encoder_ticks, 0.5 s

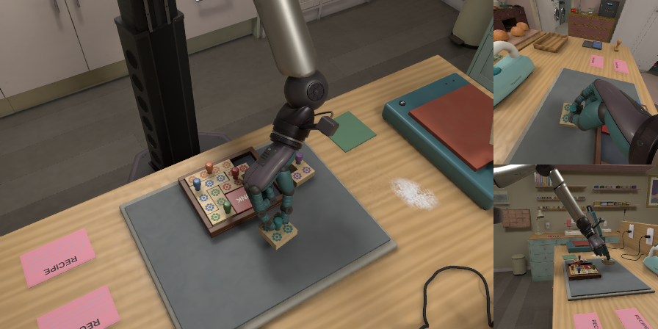R joints 13 75 7 71 92 -44 -4, 676 -221 94, 50 -13 -86, -25 -97 0, 3, tips 15 34 124, 16 59 126, 7 45 63, -10 43 56, -22 42 51. Torso joints 908. Camera 968 -542 767, -49 42 -77, 65 76 0
2196,2900,2126,2861,3095,1542,2004,3,15,34,124,16,59,126,7,45,63,-10,43,56,-22,42,51,908

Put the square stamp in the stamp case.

2131,2836,2132,3058,3111,1458,2206,0,16,43,121,17,50,123,7,45,63,-10,43,56,-21,42,51,908
